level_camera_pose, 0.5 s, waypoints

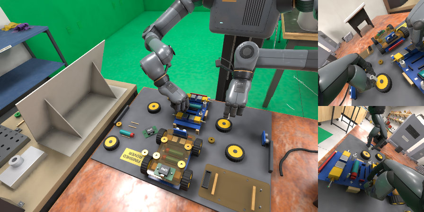R 25 532 520, 5 100 -3, 73 -5 -68, 9, tips 16 28 123, 25 63 125, 6 45 65, -13 41 58. L 203 510 449, -3 100 -4, 35 5 93, 1, tips 16 -33 124, 24 -56 125, 6 -44 66, -13 -41 59. Camera 595, -8 69 72, 99 12 0
R506633380505600497573495432009t500500500i500500500m500500500r500500500 L551627362497600496535505593001t500500500i500500500m500500500r500500500

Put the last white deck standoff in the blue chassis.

R488625375503600496538495408010t500500501i500502500m500499510r500499508 L531622380495600500593504536000t504487496i499513495m500499497r500499498
